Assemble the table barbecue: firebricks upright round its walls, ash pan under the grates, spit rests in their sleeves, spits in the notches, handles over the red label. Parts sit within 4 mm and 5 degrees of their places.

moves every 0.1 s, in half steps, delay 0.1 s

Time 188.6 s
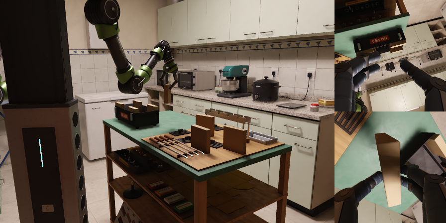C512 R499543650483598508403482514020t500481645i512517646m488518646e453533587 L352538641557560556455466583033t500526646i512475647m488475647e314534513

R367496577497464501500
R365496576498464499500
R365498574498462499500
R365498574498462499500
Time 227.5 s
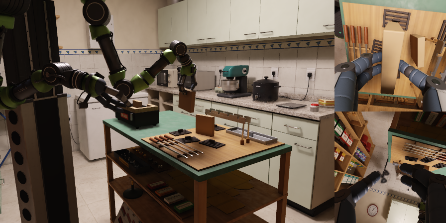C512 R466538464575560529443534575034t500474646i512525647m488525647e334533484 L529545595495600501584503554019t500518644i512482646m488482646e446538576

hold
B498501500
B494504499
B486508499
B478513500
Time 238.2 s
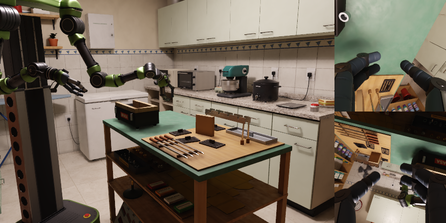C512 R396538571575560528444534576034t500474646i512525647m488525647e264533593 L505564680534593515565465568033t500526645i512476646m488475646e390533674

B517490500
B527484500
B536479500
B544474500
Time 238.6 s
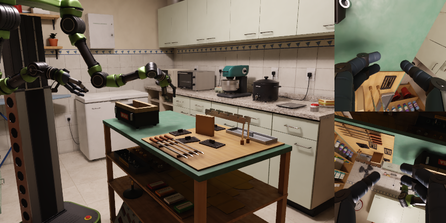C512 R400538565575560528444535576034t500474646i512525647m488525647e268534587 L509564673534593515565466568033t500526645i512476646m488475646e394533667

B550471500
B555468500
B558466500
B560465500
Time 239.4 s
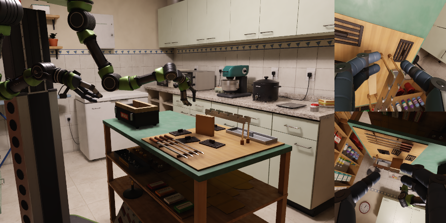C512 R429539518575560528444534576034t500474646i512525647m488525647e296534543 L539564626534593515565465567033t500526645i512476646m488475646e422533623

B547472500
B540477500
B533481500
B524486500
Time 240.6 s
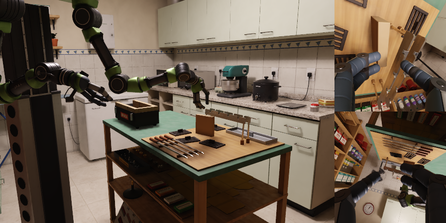C512 R444538495575560528444534576034t500474646i512525647m488525647e312533517 L553564604534593515565466568033t500526645i512476646m488475646e439533597

hold
hold
hold
hold
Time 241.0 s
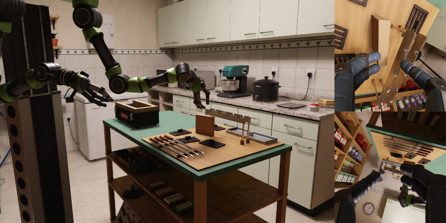C512 R444538495575560528444534576034t500474646i512525647m488525647e312533517 L553564603534593515565465567033t500526645i512476646m488475646e438533597

hold
hold
L499540502t500501500i500498500m500498500
L498578504
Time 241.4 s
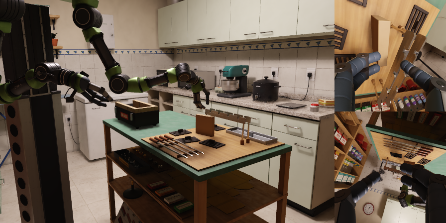C512 R444538495575560528444534576034t500474646i512525647m488525647e312533517 L553564603534593515565465567033t500526645i512476646m488475646e439533597

L497598505
L498590504
L498572504
L497556501
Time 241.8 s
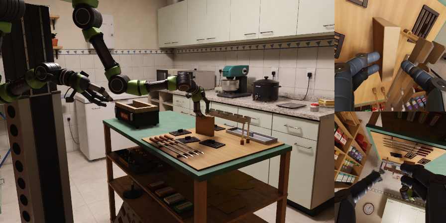C512 R444538495575560528444534576034t500474646i512525647m488525647e312533517 L553578604533593515565466568036t500527645i512474646m488474646e438533597

L497534501
hold
hold
hold
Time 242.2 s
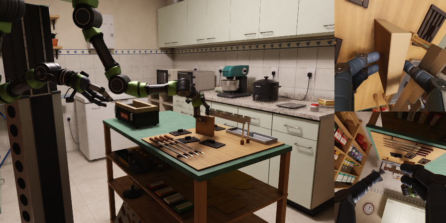C512 R444538495575560528444534576034t500474646i512525647m488525647e312533517 L553584604534593515565465567036t500527645i512474646m488474646e438533597

hold
Lt500493500i500508500m500508500
Lt500499500i500502500m500501500
Lt500490497i500509498m500508498
Lt500496500i500505500m500504500
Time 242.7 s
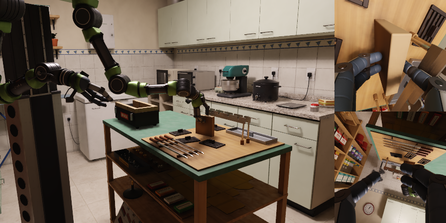C512 R444538495575560528444534576034t500474646i512525647m488525647e312533517 L553584604534593515565465567029t500524645i512478646m488477646e438533597

Lt500502501
Lt500500501i500501500m500499501
Lt500488496i500509497m500507498
Lt500476490i500516494m500515494
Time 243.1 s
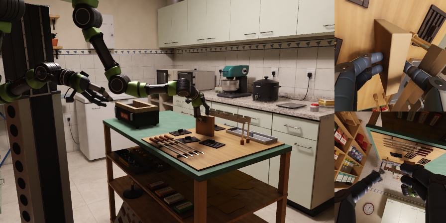C512 R444538495575560528444534576034t500474646i512525647m488525647e312533517 L553584604534593515565466568026t500523645i512480647m488480646e438533597

Lt500474487i500520492m500519492
Lt500476488
Lt500475488i500523491m500520492
Lt500476489
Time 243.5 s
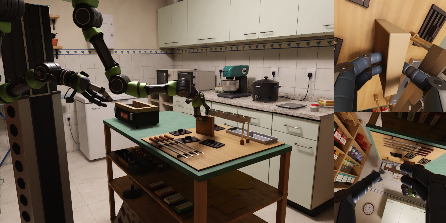C512 R444538495575560528444534576034t500474646i512525647m488525647e312533517 L553584604533593515565466568021t500519644i512480646m488481646e438533597

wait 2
L497488501
L497472501
L498440499
L498402499
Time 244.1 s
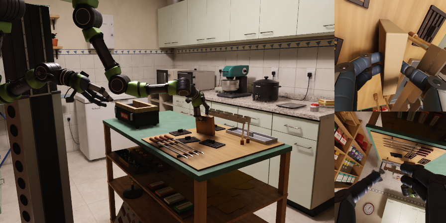C512 R444538495575560528444534576034t500474646i512525647m488525647e312534517 L553583604533593515565466568020t500518643i512480646m488481646e438533598

L496368498
L496352498
L496348498
L496350498
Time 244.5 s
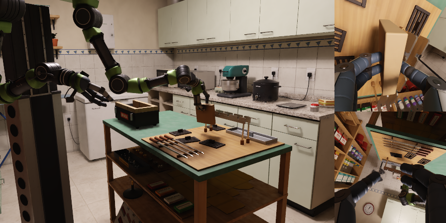C512 R444538495575560528444534576034t500474646i512525647m488525647e312533517 L553564604534593515565466568020t500518643i512480647m488481646e438533597

L486362510500496500500
L464386531499490502500
L436418557499482502500
L410452582500474504500
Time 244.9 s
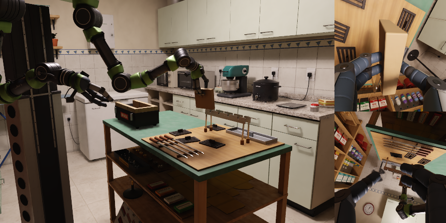C512 R444539495575560528444534576034t500474646i512525647m488525647e312533517 L551544606533593516563466569020t500518643i512480647m488481646e442531597

L396478597500470504500
L387492604500468504500t500478490i500524490m500521492
L386498607500466504500
L386500607499466506500
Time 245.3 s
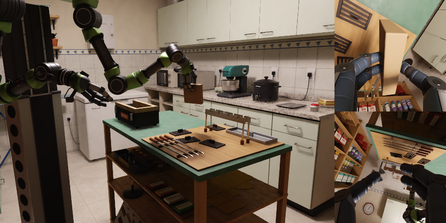C512 R444538495575560528444534576034t500474646i512525647m488525647e312533517 L536541621529594520553468578020t500518643i512480647m488481646e436534601

L386500607499466506500
L384500606499466506500
L384500606499466506500
L384500606500466504500
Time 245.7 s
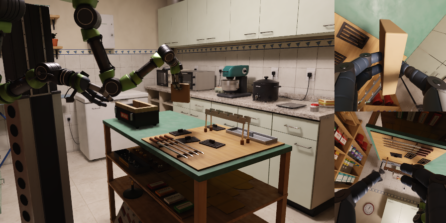C512 R444538495575560528444534576034t500474646i512525647m488525647e312533517 L519541638522595523539470587020t500518643i512480647m488481646e426537605

L386500607500466504500
L385500609500466504500
L385500609499466506500
L384500606499466506500
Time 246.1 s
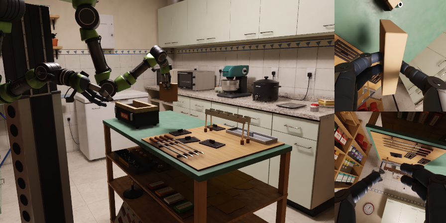C512 R444538495575560528444534576034t500474646i512525647m488525647e312534517 L501542655515595526523471593020t500518643i512480647m488481646e418539607

L384500606497466505500
L386498607497466505500t500479491
L386498607497466505500
L386498607498466504500
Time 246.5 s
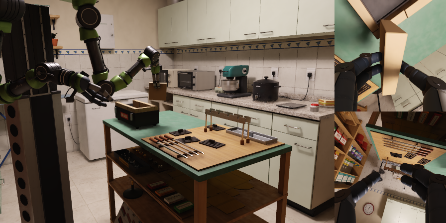C512 R444538495575560528444534576034t500474646i512525647m488525647e312534517 L484543673508596526507474596020t500518643i512480647m488481646e413540609

L386498607498466504500
L384498606498466504500
L386498607497466505500
L386498607497466505500
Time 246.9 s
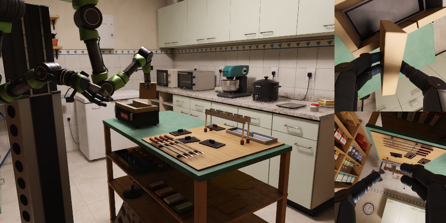C512 R444538495575560528444534576034t500474646i512525647m488525647e312534517 L466543690502597525490476596020t500518643i512480647m488481646e411540612

L386500607498466504500
L385500609498466504500
L385498609498466504500
L385498609498466504500
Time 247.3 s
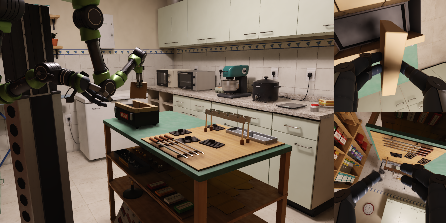C512 R444538495575560528444534576034t500474646i512525647m488525647e312534517 L449544707496597522473477594020t500518643i512480647m488481646e411539618

L386498607496466503500
L386498607496468503500
L404498590496472503500
L436496559
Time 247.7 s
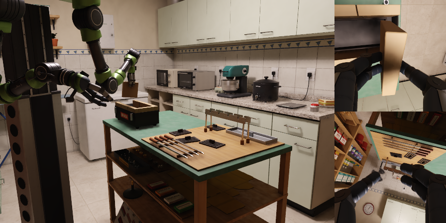C512 R444538495575560528444534576034t500474646i512525647m488525647e312534517 L432545724491598518457479588020t500518643i512480647m488481646e412537629

hold
Lt500480492m500520492
hold
L499494497
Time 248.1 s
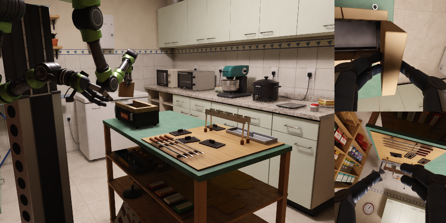C512 R444538495575560528444534576034t500474646i512525647m488525647e312534517 L426545729489598517452480585020t500518643i512481646m488481646e412535634

hold
hold
L497514501495496502500
L498530504490494502500t500481492i500522490m500519493
L498538504490492502500
